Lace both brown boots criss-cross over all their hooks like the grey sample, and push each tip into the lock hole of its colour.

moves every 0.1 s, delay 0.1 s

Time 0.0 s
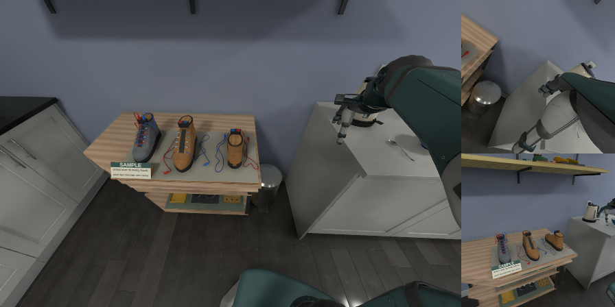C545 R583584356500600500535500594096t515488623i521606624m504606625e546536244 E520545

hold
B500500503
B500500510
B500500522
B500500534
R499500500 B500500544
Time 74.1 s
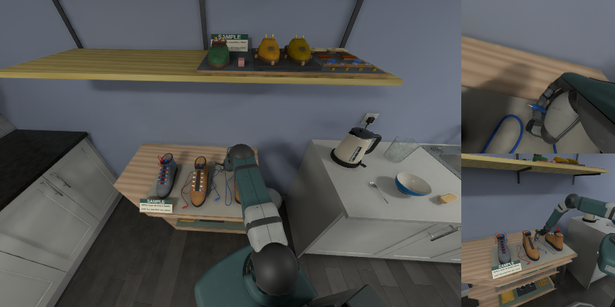C544 R478727442458590512534503594001t518535604i519558605m506544569e504610355 E475544

Rt500502500i500497500m500500497
Rm500500497
Rt500504499i501496499m500500497
Rm500501498
Rt500505498i501495498m500501498
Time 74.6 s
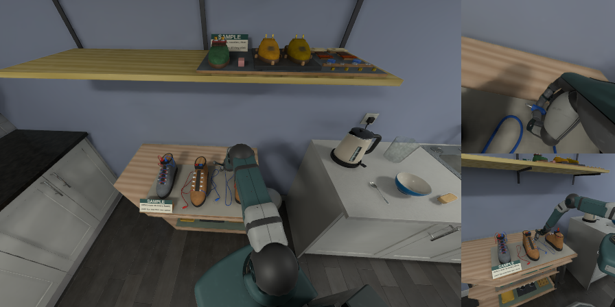C544 R478726442458590512534503594000t518535605i519557606m506544565e504610355 E475544

Rt501506497i501494497
Rt501507497i501493496
Rt501508497i501492496
Rt501511495i502489494
R499497500t502514493i503486492
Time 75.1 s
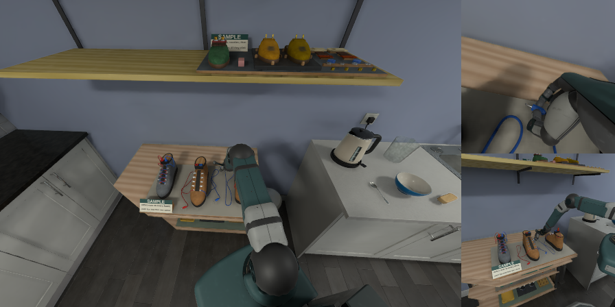C544 R478726442458590512534503594000t518536605i519557607m506545563e504610355 E475544

R499492501499500500500t502514492i503486491
R498485502498501500500t501514493
R499479502t501510495i502489494m500501499
R503471497498501500500t500507497i501492496
R510465490498502500500
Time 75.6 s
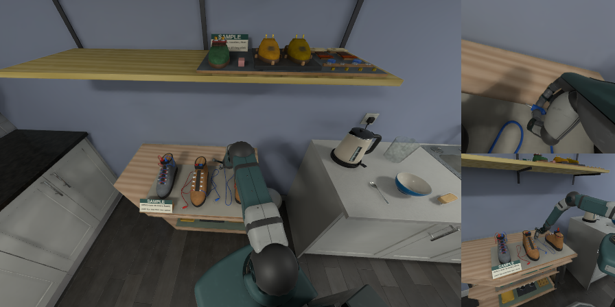C544 R477721442458590510534505594000t518536606i519557607m506545563e504605354 E475544

R519467482498503500500i502492495
R526475476499504500500m500499501
R530481474499505500500t501510496i502490494
R533483477498506501500t501511495i502489493
R536485482497508502500t501513494i502487492
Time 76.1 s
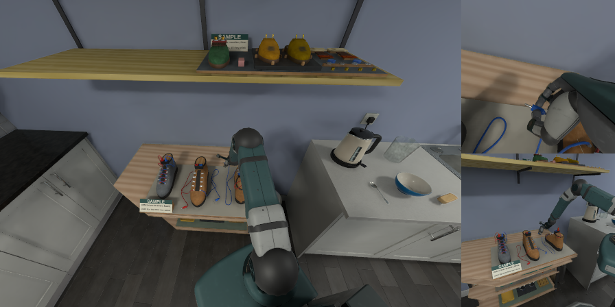C544 R488706433458590511540507591000t518536606i519557607m506545563e509587349 E475544

R539487488496511503500t502514492i503486490
R541492493495513505500t502516491i502484489
R541497496495515506500t501512493i501487491
R540500498496517507500t501508496i501491494m500501499
R539503498497517507500t501506497i501492495
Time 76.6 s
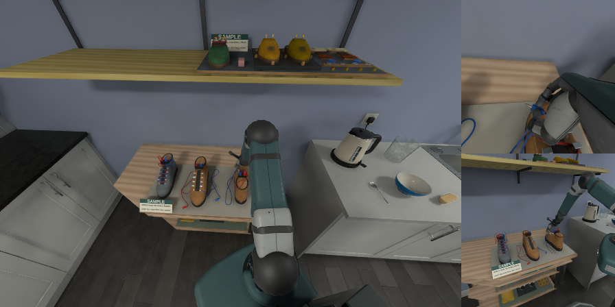C544 R507701427455588514557516580000t518536606i519557608m506545563e518578345 E475544

R539506496498517507500
R539509493499518507500
R539507488500518507500
R537504482501517507500
R531500475501517507500
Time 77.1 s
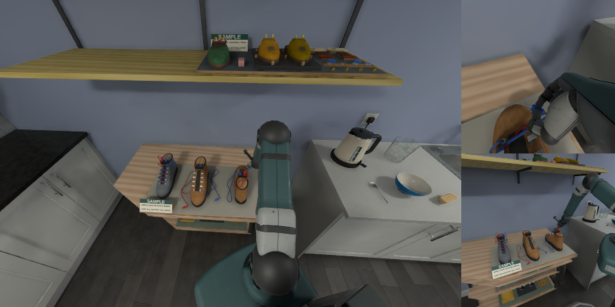C544 R526703424450582527576527559001t518536606i519557608m506546562e527579345 E475544

R523500471501516508500
R514504471502516509500
R506511472501516510500
R498512470500515510500
R491506468500513510500
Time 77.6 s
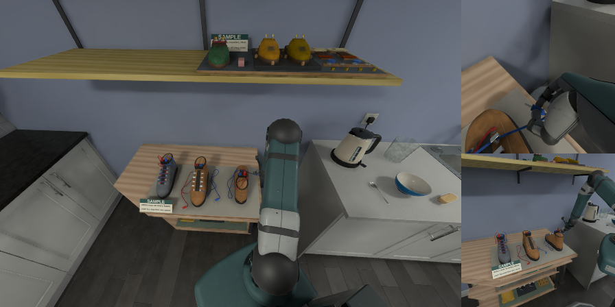C544 R536705411449573544585539535001t518536606i519557608m506546562e533576342 E475544

R486491472497508507500
R485476482494502504500
R487467496492494499500t500507497i501491495m500499501
R490465507491488496500t501509495i502490493
R491469513492485494500t501511494i502488492
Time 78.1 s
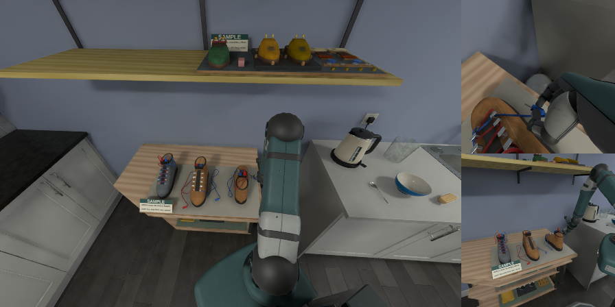C544 R531699400446571545584549524000t518536606i519557608m506545562e530566336 E475544

R491475513494483493500t501507497i502492495
R490481512496482492500i499492495
R488484512497482493500
R487486512498482493500
R487488512499482493500
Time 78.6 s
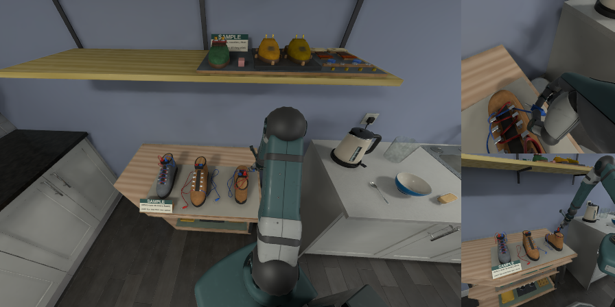C544 R526687406446581521580542544000t518536606i519557607m506545563e527560330 E475544

R486491511499482493500
R484492511499482493500
R483494510499482493500
R482495510500482494500
R481496509500482494500
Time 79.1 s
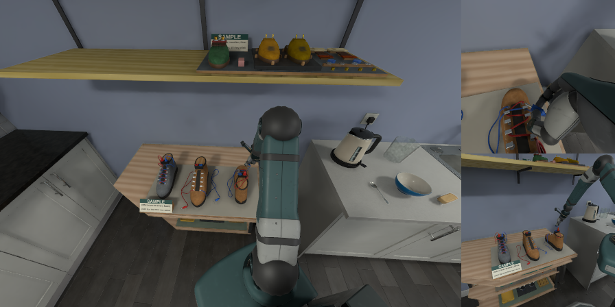C544 R519682411453588502566533567000t518536606i519557607m506545563e523560330 E475544

R481497508500482494500
R478499507500482494500
R476502507501482494500
R471506505501482494500
R468511503500482495500
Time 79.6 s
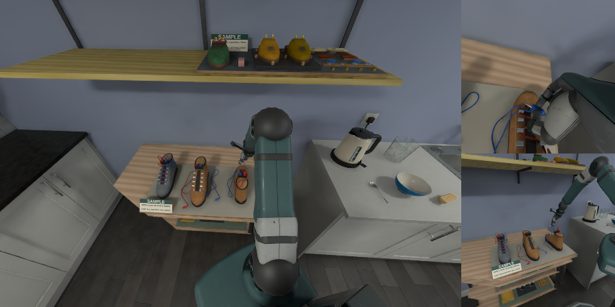C544 R509682414465593489545527585000t518536606i519557607m506545563e519562332 E475544

R466518502500485496500
R466525501500488498500
R470531501500492499500
R475535501501494500500
R478536495501496500500
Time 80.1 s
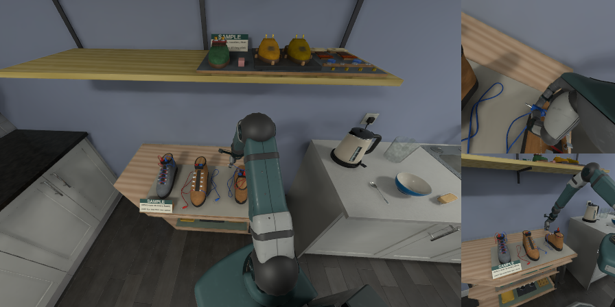C544 R494692415475595481524525594000t518536606i519557607m506545563e511570339 E475544

R481534486500496501500i502491494
R487526474500497500500t500506498i502492495
R494516466
R503500463
R509487466
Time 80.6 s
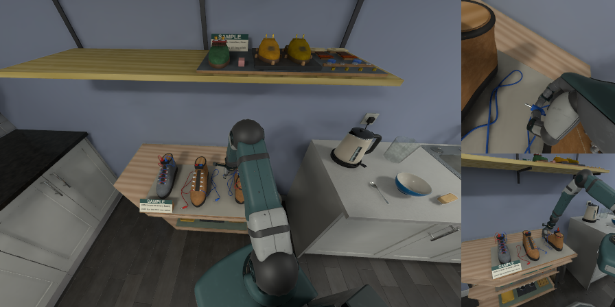C544 R486707406476595480518524595000t518535606i519556607m506545563e506576342 E475544

R511472480500501500500t501508496i501491494
R510464495500502500500
R509460507499502500500
R510460512499503500500t501506498i501492495
R514460514500503500500
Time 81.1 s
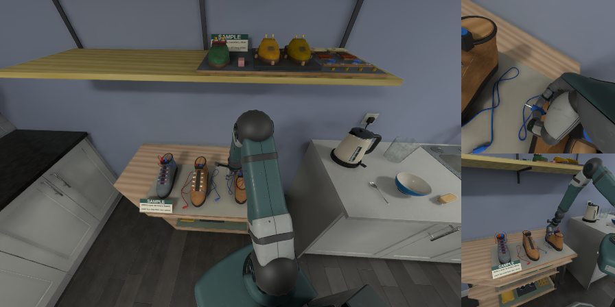C544 R490693398475595481520524595000t517535606i519556607m506545563e509563333 E475544

R517461513500504500500
R519463511500504500500
R520463510499504500500t501508496i502490494
R521463509499504500500t501510495i502489492
R522463507500504500500t502512494i503488491
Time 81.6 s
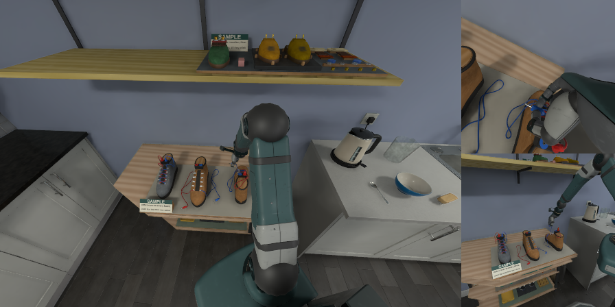C544 R499673404474595483527524593000t518535606i519556607m506545563e514554324 E475544

R519468506500504500500t502514493i502486490
R515475505500503500500t502515492i498486490
R509487503t502516492i502485489
Rt502515492
Ri503484488
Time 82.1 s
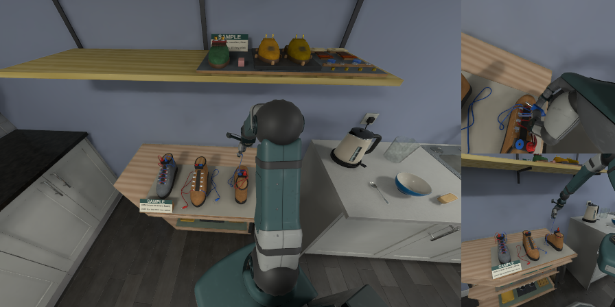C544 R507659407473595484532524592000t518536606i519556608m506545563e518550317 E475544

hold
hold
hold
R498492499504500500500
R496484499509500501500
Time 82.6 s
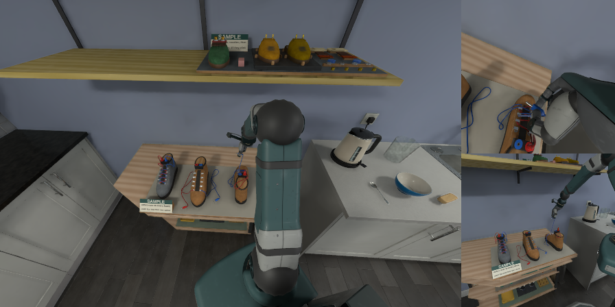C544 R507659407474595484532524592000t518536606i519556607m506545563e518550317 E475544

R494476498514499501500
R493472498517499501500
R492468498519499502500
R492467498519499502500
R492466498520499502500
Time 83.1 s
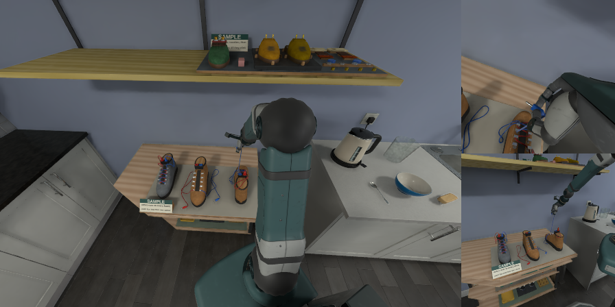C544 R504647407472596508531502595000t518536606i519556607m506545563e518543305 E475544

R492466498520500503500
R493466498519500504500
R494466498519501504500
R495466498519501506500
R495466498518502507500
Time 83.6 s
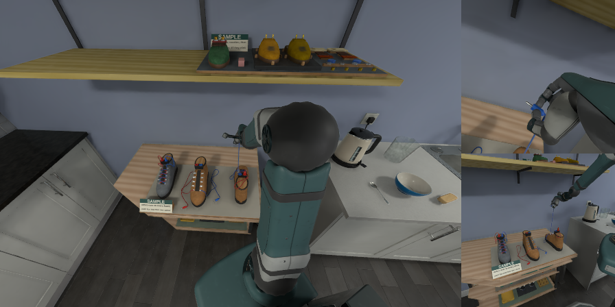C544 R500629408467586540531470590000t518536606i519556607m506545563e518539292 E475544

R496466499517502508500
R498466499517502509500
R500467499517503511500
R502467499516503512500
R504468500515502513500
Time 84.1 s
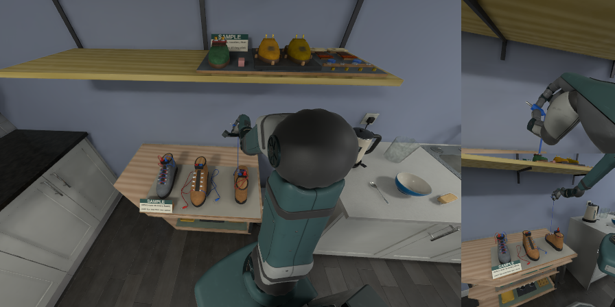C544 R499611408458563565541449576000t518536606i519556607m506545563e519537285 E475544

R506468500514502514500
R508468501513502515500
R511467501513502515500
R515467501513502515500
R520467502513503515500
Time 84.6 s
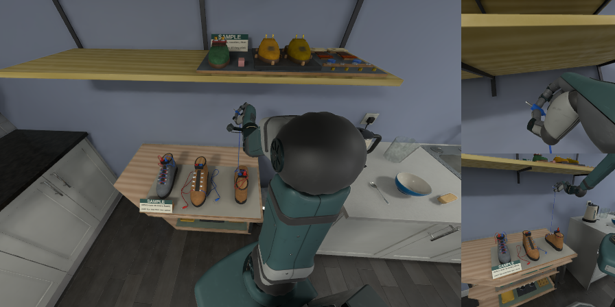C544 R502592409448533579557445561000t518536606i519556607m506545563e519537282 E475544

R530469503513504515500
R540473504512505514500
R549483504510507512500
R556494503508509509500
R558504502505510506500
